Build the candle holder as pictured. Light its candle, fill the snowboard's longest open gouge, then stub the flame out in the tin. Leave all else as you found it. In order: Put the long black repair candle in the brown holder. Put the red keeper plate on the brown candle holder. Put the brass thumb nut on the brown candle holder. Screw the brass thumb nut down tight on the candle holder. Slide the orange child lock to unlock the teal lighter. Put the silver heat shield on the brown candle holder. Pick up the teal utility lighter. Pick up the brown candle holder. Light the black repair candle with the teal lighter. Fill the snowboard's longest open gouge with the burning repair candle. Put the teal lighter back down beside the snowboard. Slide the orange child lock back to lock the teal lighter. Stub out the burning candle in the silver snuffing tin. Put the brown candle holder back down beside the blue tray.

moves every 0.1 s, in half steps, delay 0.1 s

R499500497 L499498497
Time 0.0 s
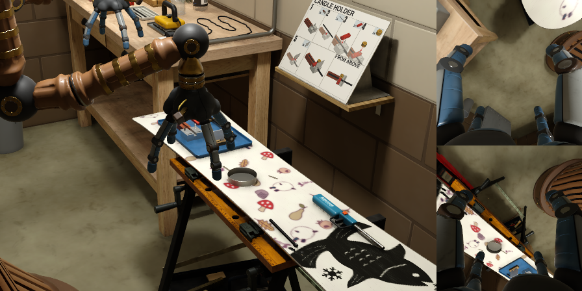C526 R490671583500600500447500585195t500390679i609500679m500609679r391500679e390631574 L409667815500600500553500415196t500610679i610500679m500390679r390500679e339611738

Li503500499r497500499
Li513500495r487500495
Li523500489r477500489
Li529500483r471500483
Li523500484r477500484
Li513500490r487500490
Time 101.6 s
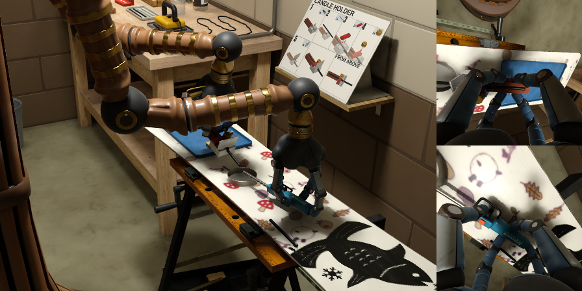C526 R555705589501600501549500413124t500428679i519500679m500571679r472500679e452636569 L499691666482595526403479511034t500528678i527503677m497474677r474496677e413620683

hold
Ri496500498
R496498502t500505499i494500497m500492499r508500496
R490502510t500513498i484500491m500481497r518500491
R486506520t500522497i474500484m500469494r528500484
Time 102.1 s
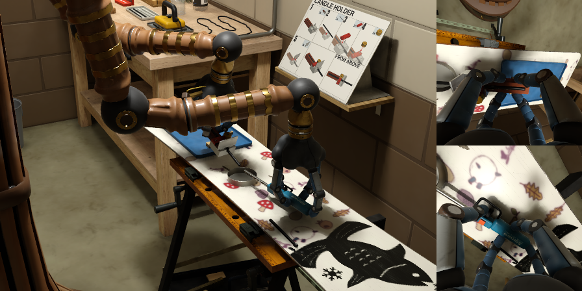C526 R555705589501600501549500413122t500429679i519500679m500571679r473500679e452636569 L499691666482595526403479511034t500528678i527503677m497474677r474496677e413620683

R485508521498502499500t500523497i471500481m499466493r531500482
R484508518i471502481r531501481
R489504512t500516497i471503481m499468493
Rr532502481
hold
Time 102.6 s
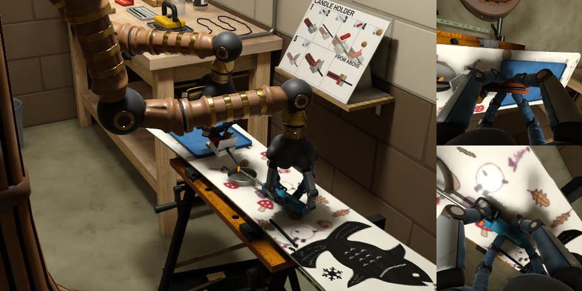C526 R552708594501600500548499412113t500435678i517498678m501568678r474499678e450636569 L499691666482595525403479511034t500528678i527503677m497474677r474496677e413620683

Ri471504481r532503481
hold
hold
hold
hold
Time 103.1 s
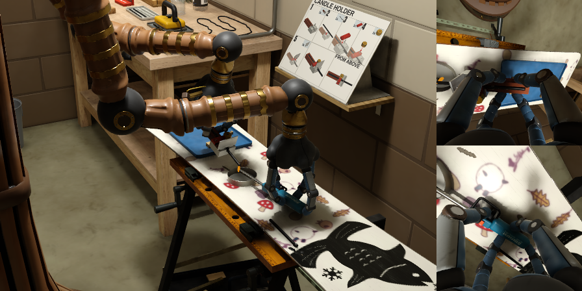C526 R552708594501600500548500412113t500435678i517499678m501568678r474499678e450636569 L499691666482595526403479511034t500528678i527503677m497474677r474496677e413620683

Ri471505481r531504481
hold
hold
hold
hold
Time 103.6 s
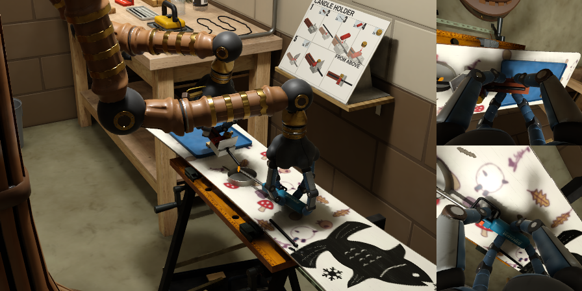C526 R552708594501600500548500412113t500436678i517499678m501568678r474499678e450636569 L499691666482595525403479511034t500528678i527503677m497474677r474496677e413620683

Ri472506481m499467493
hold
hold
hold
Rm498466492r532504481
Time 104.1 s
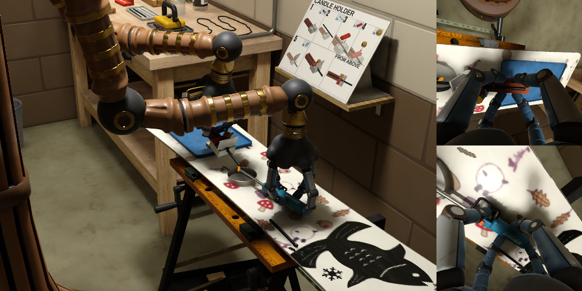C526 R552708594501600500548500412113t500436678i517499678m501568678r474499678e450636569 L499691666482595525403479511034t500528678i527503677m497474677r474496677e413620683

Lt499487493
hold
hold
hold
Rt500514497i472507481r532505480
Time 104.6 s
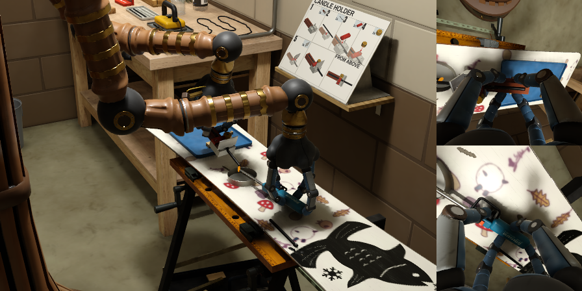C526 R552708594501600500548500412113t500436678i517499678m500568678r474499678e450636569 L499691666482595525403479511034t500528677i527503677m497474677r474496677e413620683

hold
hold
Ri472507481m498468493
hold
hold
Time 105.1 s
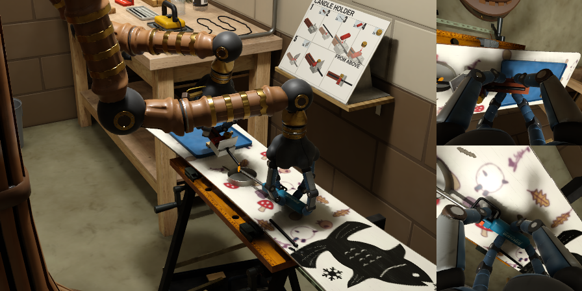C526 R552708594501600500548500412113t500436678i517500678m500568678r474500678e450636569 L499691666482595525403479511034t500528677i527503677m497474677r474496677e413620683

Ri472507481m498466492
hold
hold
hold
hold
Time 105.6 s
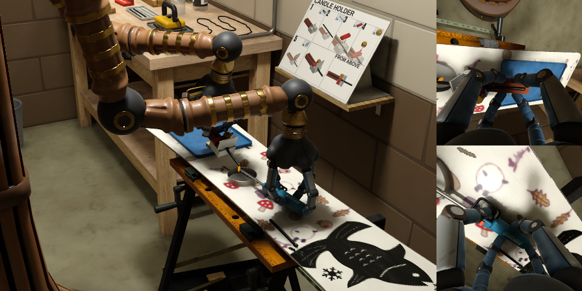C526 R552708594501600500548500412113t500436678i517500678m500568678r474500678e450636569 L499691666482595525403479511034t500528677i527503677m497474677r474496677e413620683

Rt500512497i472508481m498467492r531506480
hold
hold
hold
hold
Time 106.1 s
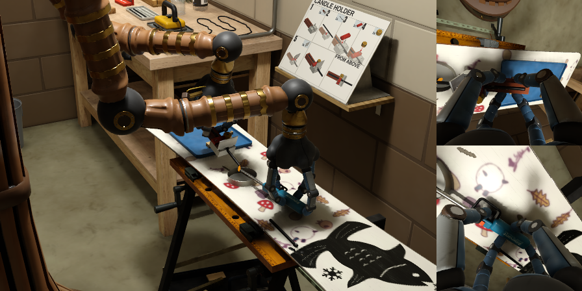C526 R552708594501600500548500412113t500436678i517501678m500569678r474501678e450636569 L499691666482595525403479511034t500528677i527503677m497474677r474496677e413620683

hold
Lt499487493m514518490r516516492
hold
Lt499487493
Rt500511498i473508481r531506481 Lt499487493
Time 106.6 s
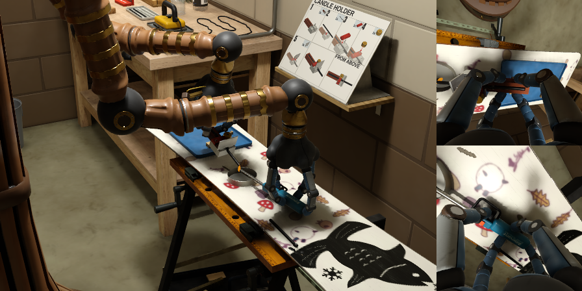C526 R552708594501600500548500412113t500436678i517501678m500569678r474501678e450636569 L499691666482595525403479511034t500528677i527503677m497474677r474496677e413620683

Lt499487493
Lt499487493
Lt499487493
Lt499487493
Lt499487493
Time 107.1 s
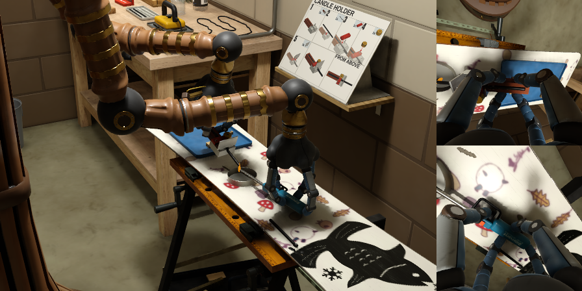C526 R552708594501600500548500412114t500436678i517501678m500570678r474501678e450636569 L499691666482595525403479511034t500528677i527503677m497474677r474496677e413620683

Ri473508482 Lt499487493
Lt499487493
Lt499487493
Lt499487493
Lt499487493
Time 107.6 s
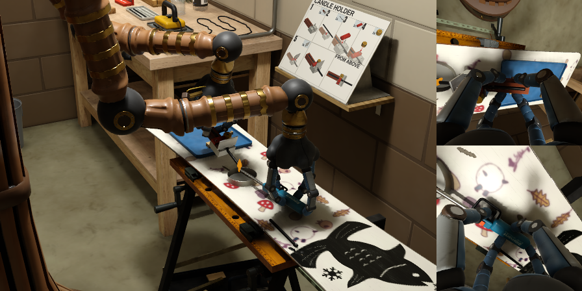C526 R552708594501600500548500412114t500436678i517501678m500570678r474501678e450636569 L499691666482595525403479511034t500528677i527503677m497474677r474496677e413620683

Lt499487493
R498496499t500508499i478508486m499470494r527507484 Lt499487493
R507494487t500504500i484506491m499478497r520507489 Lt499487493
R515492472t500501500i488504493m499483498r516505492 Lt499487493
R522490462t500501500i490503495m498486499r512503494 Lt499487493r516516491
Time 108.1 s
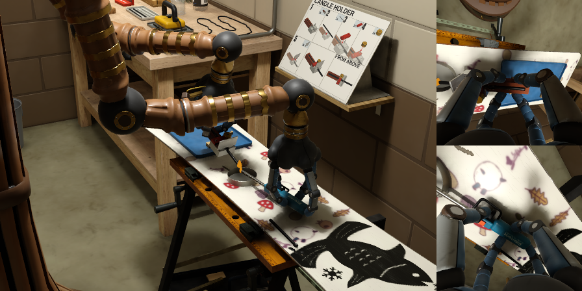C526 R554707592501600500548500412117t500434678i518502678m500571678r474503678e450636569 L499691666482595525403479511034t500528677i527503677m497474677r474496677e413620683

R525488459t500501500i492502496m498488499r510501496 Lt499487493
R523488465t500501500i493501497m498490500r508501497 Lt499487493
R516490474i494501497m499491499r507500497 Lt499487494
R507492487t500502500i495500498m499492500r507500497 Lt499487494
Rt500502500i496500498m500493500r506500498 Lt499487494
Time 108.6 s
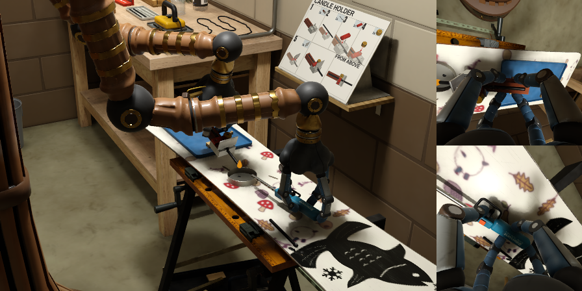C526 R560705583501600500548500412122t500430679i518502679m500572679r473502679e455635570 L499691666482595526403479511034t500528677i527503677m497474677r474496677e413620683

Rt500502500 Lt499487493
R497498500t500502500m500494500r505500498 Lt499486493
Lt499486493
R502496501500492500500t500501500 Lt498487493
R505492503500484500500 Lt498487493
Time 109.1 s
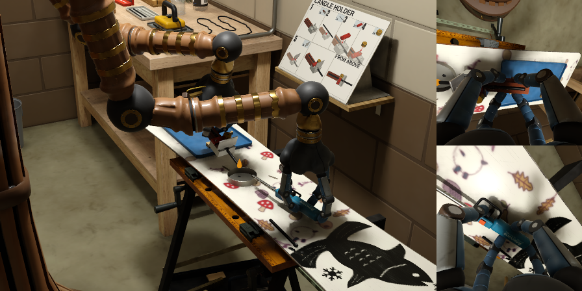C526 R560705583501600500548500413123t500429679i519501679m500572679r472502679e455635570 L499691666482595525403479511034t500528677i527503677m497474677r474496677e413620683

R507490505500476500500i496500498 Lt498487493
R509490504500470500500 Lt498487493
R512488504500466500500 Lt498487493
R514488505500464500500 L496498502t498487493
R513486507500462500500 L488504513t498487493
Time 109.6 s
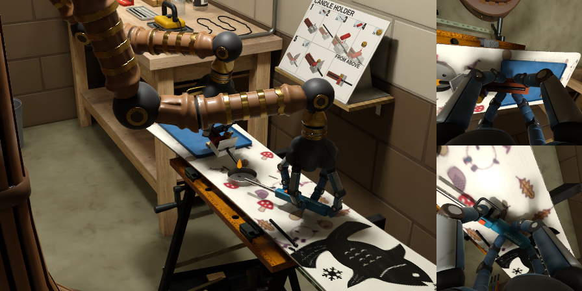C526 R563703584500600500570500429123t500428679i519501679m500571679r472501679e458634571 L499691666482595525403479511034t500528677i527503677m497474677r474496677e413620683

R513486507498464499500 L480510528t498487493
R511488505498464499500 L476512534t498487493
R511488505500464500500 L478510531t498487493
R511488505500464500500 L484506518t498487493
R512490504500464500500 Lt498487493
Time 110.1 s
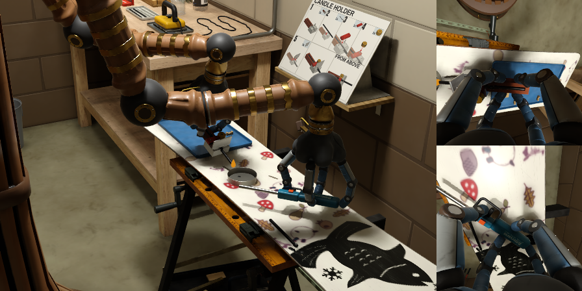C526 R567700585500600500590500457123t500428679i519501679m500571679r472501679e462633573 L495694673482595525403479511034t500528677i527503677m497474677r474496677e407622684

R510494503500464500500 Lt498487493
R509496504500464500500e513494512 L497496500t498487493
R507498505501466498500 Lt498487493
R505496506498466499500 Lt498487494
R506496502498464499500 L496496502t498487494
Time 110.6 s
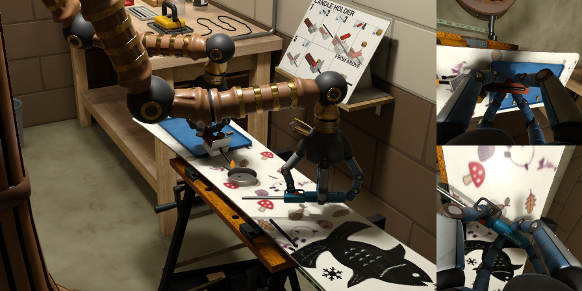C526 R570700586500600501600500490123t500428679i519501679m500571679r472501679e466632574 L494694673482595525403479511034t500528677i527503677m497474677r474496677e406623685

R508496503500464500500 L496498502t498487493
R508498503500464500500m500495499r505499497 L496498502t498486493
R507498505500464500500 Lt498486493
R507496505500464500500 L496496502t498487493
R508494503500464497500 Lt498487493
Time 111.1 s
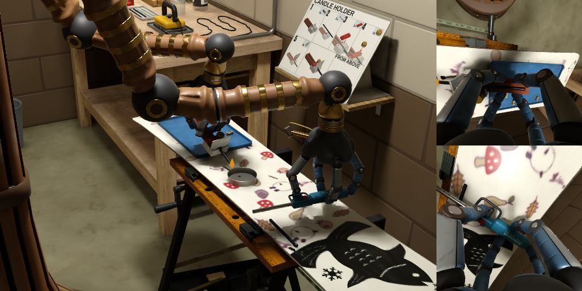C526 R573700587500600500597500525123t500428679i519500679m500571679r472501678e469630574 L494694674482595526403479511034t500528677i527503677m497474677r474496677e406623685

R508496503500464497500 L496496502t498487493
R505498503500464500500 L496496502t498487493
R507496505500464500500 Lt498487493
R508496503500464500500 L496498502t498487493
R505498503500464500500 Lt498487493
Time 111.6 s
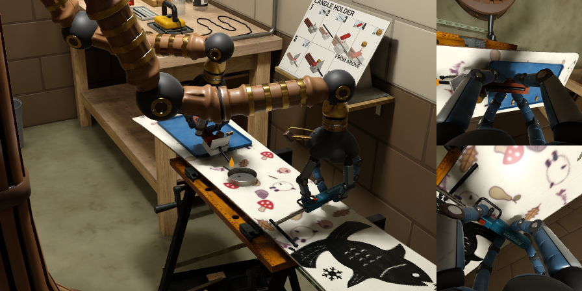C526 R576700588500600500582499557123t500428679i519500679m500571678r472501678e471630574 L494694674482595525403479511034t500528677i527503677m497474677r474496677e406623685

R502498501500464500500 L496496502t498487493
R500498500498464499500 Lt498487493
R499496502498466499500 Lt498487493
R497498500500466500500 L496498502t498487493
R497498500500464500500 Lt498487493
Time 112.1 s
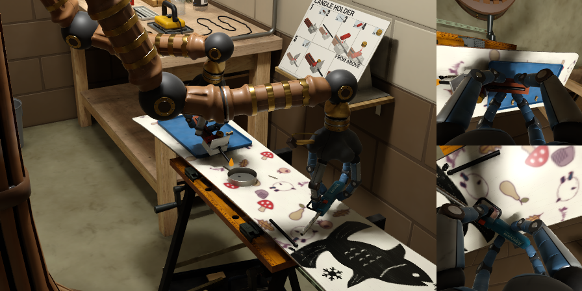C526 R577700588500600500558500581123t500428679i519500679m500571678r472501678e473629573 L494694675482595525403479511034t500528677i527503677m497474677r474496677e405623685

R497498500500464500500 Lt498487493
R497498500500464500500 L496496502t498487493
R497498500500464500500t500503499m501496500 Lt498487493
R497498500501464498500 Lt498487493
R497498500501464498500 L496498502t498487493
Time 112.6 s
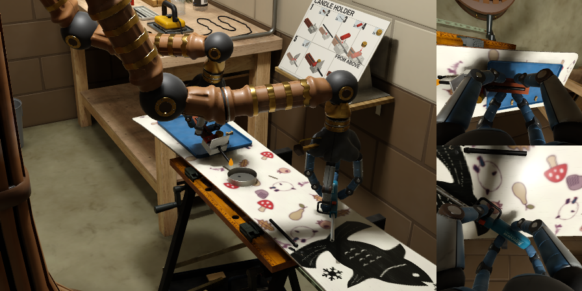C526 R577700589500600500526500596123t500428679i519500679m500571678r473501678e473629572 L493694675482595525403479511034t500528677i527503677m497474677r474496677e405623685

R497498500500464500500 Lt498487493
R497498500498464499500 Lt498487493
R498498499498464499500 L496496502t498487493
R497498500500464500500 Lt498487493
R497498500500464500500 Lt498487493
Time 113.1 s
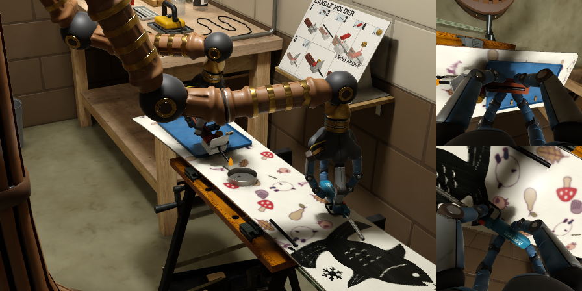C526 R577701588500600500491500600123t500428678i519500679m501571679r473501678e473629571 L493694676482595525403479511034t500528677i527503677m497474677r474496677e405624685

R497498500500466500500 L494498501t498487493
R496500499500470500500 Lt498487493
R496508499498478499500 L496496502t498487493
R497518500498488499500 Lt498487494
R497524500500496500500 L498496503t498487494
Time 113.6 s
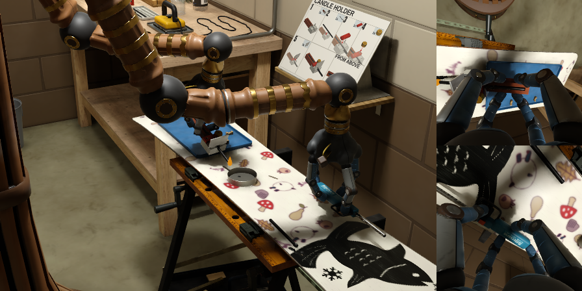C526 R577703588500600500465500594123t500428678i519500679m501571679r473501678e474629570 L493694676482595525403479511034t500528677i527503677m497474677r474496677e404624685

R499524502 Lt498487493
R497516500 Lt498487493
Lt498487493
Lt498487493
Lt498487493
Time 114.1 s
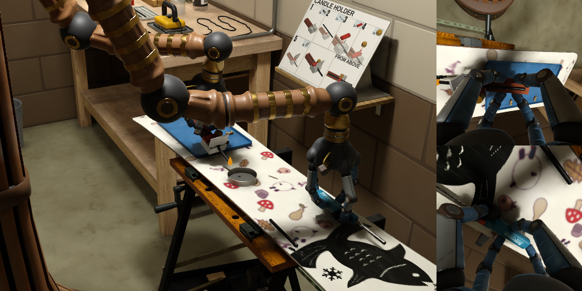C526 R577707588500600500464500593123t500428678i519500679m501571679r473501678e474629570 L493694676482595525403479511034t500528677i527503677m497474677r474496677e404624685

Rt500503500i496500498m500496500r505498498 L494498501t498487493
R499504502500498500500 L493500503t498487493
R499510502 L492500504t498487493
R497512500 Lt498487493
R497510500500498500500t500502500i497500498m500497500r503499499 Lt498487493
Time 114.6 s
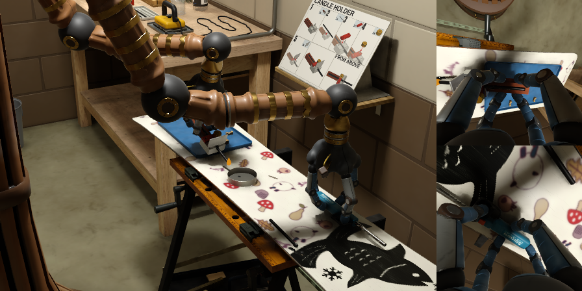C526 R577709589499600500463500593123t500428678i519500679m501571679r473500678e475629570 L492694677482595525403479511034t500528677i527503677m497474677r474496677e403624685

R497506500t500501500i499500500m500499500r501500500 L496496502t498487493
R497502500t500499500i501500500m500501500r499500500 Lt498487493
Rt500499500i501500500m500502500r499500500 Lt498487493
R497494500t500498500i502500500m500502500r498500500 Lt498487493
R497480500t500497500i503500500m500503500r497500500 L496496502t498487493
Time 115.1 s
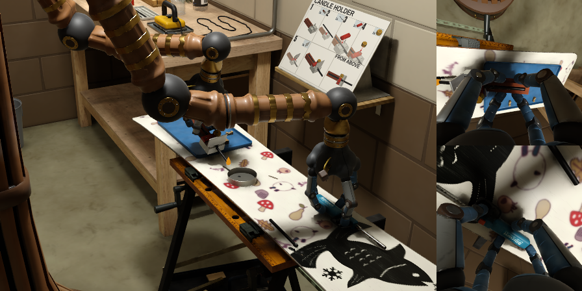C526 R577711589499600500462500593126t500427678i520500679m501572679r471500679e475629570 L492694677482595525403479511034t500528677i527503677m497474677r474496677e403624686

R497464500t500494500i507500500m500506500r493500500 Lt498487494
R497454500t500491500i517500500m500509500r483500500 Lt498487494
R497454500498500499500t500499500i515500500m500501500 L494498501t498487493
R499466504495494497500t500497500i522500500m500503500r478500500 Lt498487493
R503482510489488495500t500493500i526500500m500507500r473500500 L496496502t498487493
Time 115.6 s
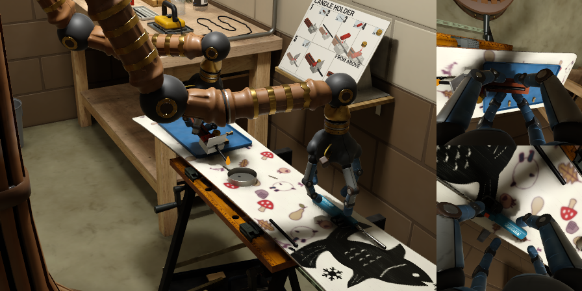C526 R577701589501600499462501593139t500420679i535500679m501579679r456500679e474629570 L491694677482595525403479511034t500528677i527503677m497474677r474496677e402624686

R502496511485484494500t500486500i533500500m500514500r469500500 Lt498487493
R502504511486484492500t500486500i533500500m500514500r475500500 L498498503t498487493
R500504507492490494500t500493500i525500500m499508500 L496498502t498487493
Rt500499500m499501500 L496496502t498487493
Rt500503500m500498500 Lt498487493e504494508
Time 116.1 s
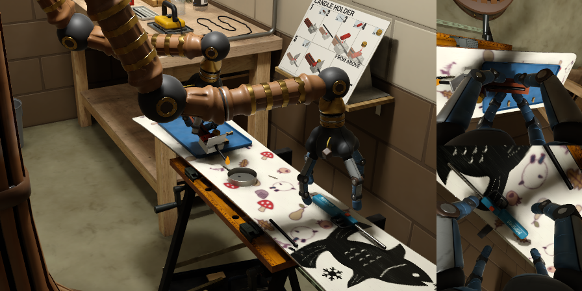C526 R578701591506599490452512587168t500405679i578500679m500593679r421500679e473629571 L491694678482595525403479511034t500528677i527503677m497474677r474496677e402625686

Rt500504500m500496500 Lt498487493
Rt500505500m500496500r499500500 L496498502t498487493
Rt500505500m500495500 Lt498487494
Rt500505500m500495500 L496496502t498487494
Rt500504500m500495500 Lt498487493
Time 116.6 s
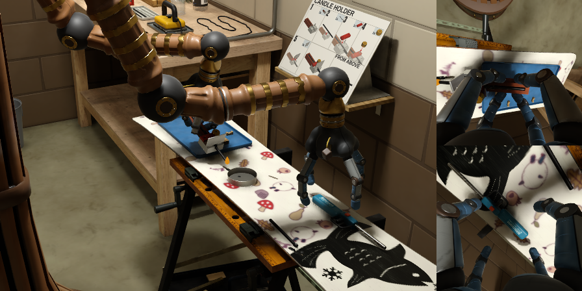C526 R578701591506599490452512587156t500412679i581500679m500588679r419500679e473629571 L491694678482595525403479511034t500528677i527503677m497474677r474496677e402624686

Rt500504500m500495500 Lt498487493
Rt500504500m500496500 Lt498487493
R497500500t500504500 Lt498487493
R497508500 L496498502t498487493
R498518499499500502500 L495498504t498487493
